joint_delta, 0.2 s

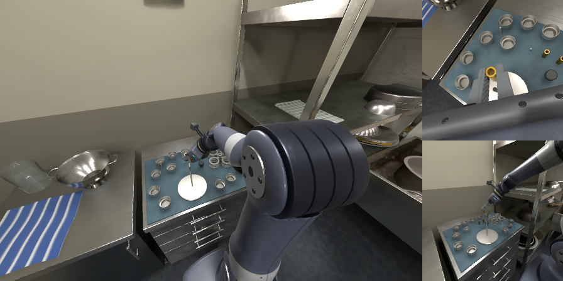R joints 11 9 105 50 50 96, 489 50 228, 49 50 -71, 71 -71 0, 14. Torso joints 502. Base. Camera 21 121 671, 73 -30 -61, -38 -93 0

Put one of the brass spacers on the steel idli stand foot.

R515483522504508484494 B500500500
